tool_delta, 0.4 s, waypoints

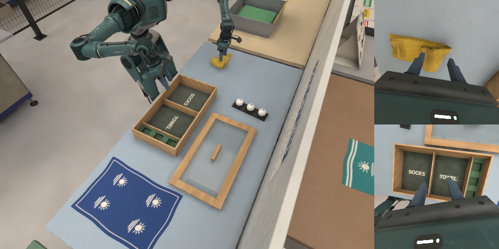R -100 759 828, 41 91 -6, -14 0 -99, 50. L 216 929 1254, 0 100 1, -47 1 -88, 57. Base. Camera 1009, -1 80 61, 100 2 0

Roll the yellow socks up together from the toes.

R500500500 L485518550545502513500
